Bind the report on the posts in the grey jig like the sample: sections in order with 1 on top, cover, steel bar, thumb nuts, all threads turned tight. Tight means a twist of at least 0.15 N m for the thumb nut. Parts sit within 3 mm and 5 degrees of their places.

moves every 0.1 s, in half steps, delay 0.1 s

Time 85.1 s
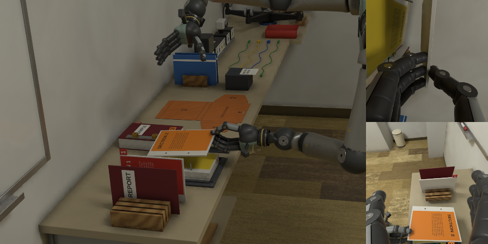C523 R492638723476548416404500528126t500425645i523574647m500574647r477574647e585610796 L517708721404500529494402480000t500510645i523493646m500493646r477493645e611691631

L502510501496500501500
hold
hold
hold
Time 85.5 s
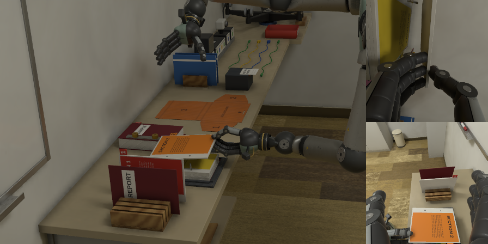C523 R492638723476548416404500528126t500425645i523574647m500574647r477574647e585610796 L517710722404500528495401484000t500510645i523493646m500493646r477493645e612692634

hold
hold
hold
L501498496
L501498498499500502500
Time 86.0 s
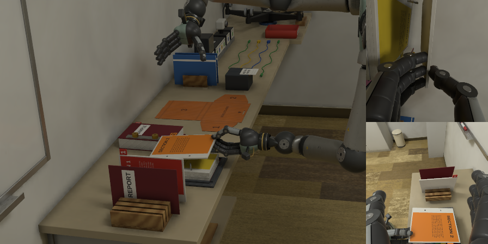C523 R492638723476548416404500528126t500425645i523574647m500574647r477574647e585610796 L517710722404501528495401484000t500510645i523493646m500493646r477493645e612692634

hold
hold
L504504501501498502500
L503512503503498505500
